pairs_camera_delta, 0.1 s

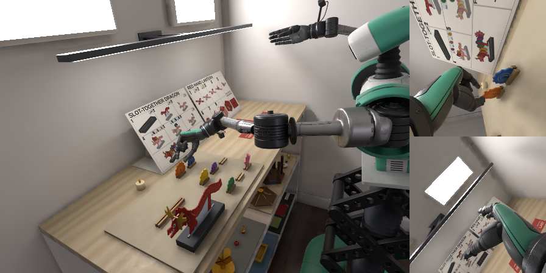R 320 -454 1081, -97 24 3, -7 -40 91, 96, tips 15 -12 123, 21 106 124, 4 106 125, -13 107 122, -28 104 102. L -95 88 993, -39 89 -25, 86 25 -45, 12, tips 15 -28 124, 15 -66 125, 6 -43 74, -10 -40 66, -21 -39 60. Base. Camera 580, -10 -90 -43

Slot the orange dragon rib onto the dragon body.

R: position x=+0 y=+0 z=+0 | L: position x=+0 y=+3 z=+1 grip=-1 thumb thumb_x=+0 thumb_y=-2 thumb_z=+0 index index_x=+0 index_y=+2 index_z=+0 middle middle_x=+0 middle_y=+0 middle_z=+0 ring ring_x=+0 ring_y=+0 ring_z=+0 little little_x=+0 little_y=+0 little_z=+0 | base forward=+0 left=+0 turn_left=+0.0
